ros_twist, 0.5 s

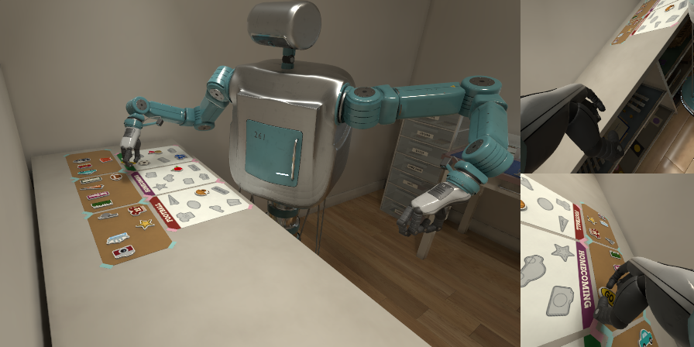R 286 -498 48, 0 0 -100, 92 40 0, 10, tips 18 30 107, 18 64 108, 7 44 63. L 273 459 132, 0 0 -100, -77 64 0, 28, tips 16 -17 107, 16 -76 107, 6 -44 75. Base. Camera 983 429 535, -80 -44 -41, -51 86 7

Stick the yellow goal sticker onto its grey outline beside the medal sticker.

right_twist: {linear: {x: -0.188, y: -0.180, z: -0.010}, angular: {x: 0.00, y: 0.00, z: -0.62}}
right_gripper: {position: 0.000}
right_thumb: {thumb_x: 0.000, thumb_y: 0.000, thumb_z: 0.000}
right_index: {index_x: 0.000, index_y: 0.000, index_z: 0.000}
right_middle: {middle_x: 0.000, middle_y: 0.000, middle_z: 0.000}
left_twist: {linear: {x: 0.000, y: 0.000, z: 0.000}, angular: {x: 0.00, y: 0.00, z: 0.00}}
left_gripper: {position: 0.028}
left_thumb: {thumb_x: 0.000, thumb_y: 0.000, thumb_z: 0.000}
left_index: {index_x: 0.000, index_y: 0.000, index_z: 0.000}
left_middle: {middle_x: 0.000, middle_y: 0.000, middle_z: 0.000}
cmd_vel: {linear: {x: 0.000, y: 0.000}, angular: {z: 0.000}}
